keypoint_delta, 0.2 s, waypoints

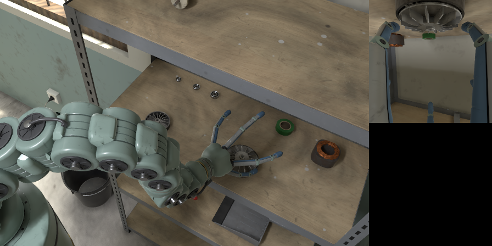R 228 866 621, 72 24 65, -25 -79 57, 182, tips 0 -105 189, 100 -33 189, 62 85 189, -62 85 189, -100 -33 188. Camera 984, 3 79 62, 100 -3 0

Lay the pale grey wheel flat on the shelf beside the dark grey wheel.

R504516504506486510495490494t500504503i495501503m497496503r504495503l505501503
